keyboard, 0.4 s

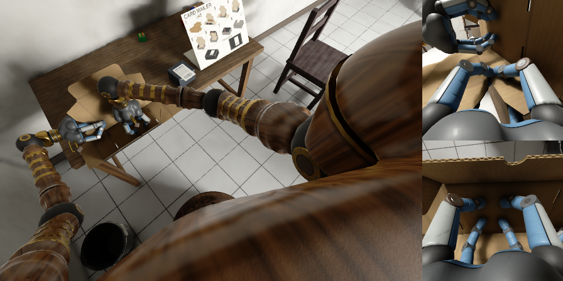R -386 812 469, -1 100 1, -99 -1 13, 54, tips 0 -37 178, 37 0 178, -2 37 179, -37 1 179. L -541 771 461, 74 34 59, 20 72 -67, 5, tips 0 14 169, 9 2 167, -4 -11 168, -12 1 169. Base. Camera 1633, 0 91 42, 100 0 0

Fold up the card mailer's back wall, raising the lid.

R> z14 thumb 0 -1 0 index 1 0 1 middle 2 0 0 ring -2 0 -1 L> d2 f11 s3 k4 q1 l3 x5 ring -1 1 0
